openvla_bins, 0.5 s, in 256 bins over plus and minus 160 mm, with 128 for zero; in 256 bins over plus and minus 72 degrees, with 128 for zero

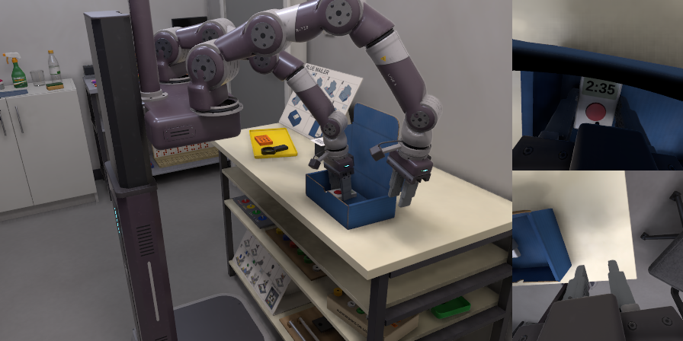R 344 62 1073, -5 82 57, 37 54 -76, 30. L 262 65 1384, 17 88 44, 37 36 -86, 52. Base. Camera 635, -4 -92 -39

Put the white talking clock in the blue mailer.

128 128 128 128 128 128 82 128 129 128 128 128 128 182 128 128 128
